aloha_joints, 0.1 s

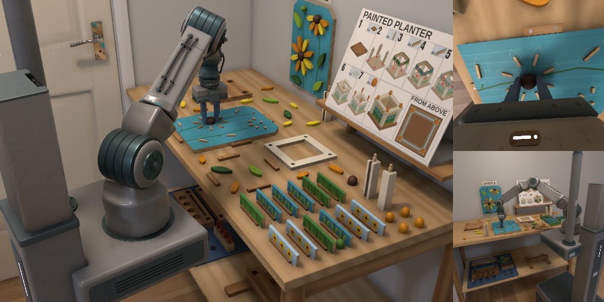R joints -25 54 29 75 -27 57 -21, 529 412 32, 0 0 -100, 98 -18 0, 33. Torso joints 469. Base. Camera -302 -877 739, 50 72 -48, 82 -57 -1
[-0.434, 0.942, 0.500, 1.318, -0.480, 0.998, -0.372, 0.30, 0.469, 0.000, 0.000, 0.000]

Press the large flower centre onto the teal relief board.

[-0.439, 0.959, 0.494, 1.312, -0.485, 0.987, -0.371, 0.00, 0.469, 0.000, 0.000, 0.000]
